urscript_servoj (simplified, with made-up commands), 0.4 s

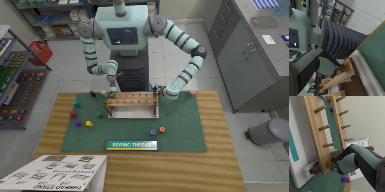R joints 19 14 -43 129 30 -132 63, 376 -104 102, 18 -39 -90, 95 32 5, 2, tips 12 29 104, 13 49 105, 6 37 62. L joints 55 64 -64 96 154 -97 -106, 374 205 103, 10 -42 -90, 94 33 -5, 0, tips 16 -32 104, 13 -49 105, 6 -36 62. Torso joints 328. Base. Camera 830 178 913, -48 -5 -88, -1 100 -5
right: servoj([0.3286, 0.2510, -0.7419, 2.2570, 0.5270, -2.3034, 1.1082])
right: rq_move(250)
right: set_thumb([0.012, 0.029, 0.104])
right: set_index([0.013, 0.049, 0.105])
right: set_middle([0.006, 0.037, 0.062])
left: servoj([0.9625, 1.1225, -1.1243, 1.6800, 2.6918, -1.6958, -1.8426])
left: rq_move(255)
left: set_thumb([0.016, -0.032, 0.104])
left: set_index([0.013, -0.049, 0.105])
left: set_middle([0.006, -0.036, 0.062])
set_torso([0.328])
set_base([0.000, 0.000, 0.0000])

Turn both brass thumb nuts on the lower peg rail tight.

right: servoj([0.4357, 0.6881, -0.7741, 2.3776, 0.7803, -1.6777, 0.6294])
right: rq_move(247)
right: set_thumb([0.013, 0.029, 0.104])
right: set_index([0.013, 0.050, 0.106])
left: servoj([0.7800, 1.3108, -1.0256, 1.9514, 2.4011, -1.0783, -1.5931])
left: rq_move(238)
left: set_thumb([0.019, -0.025, 0.106])
left: set_index([0.013, -0.049, 0.106])
left: set_middle([0.006, -0.037, 0.062])
set_torso([0.329])
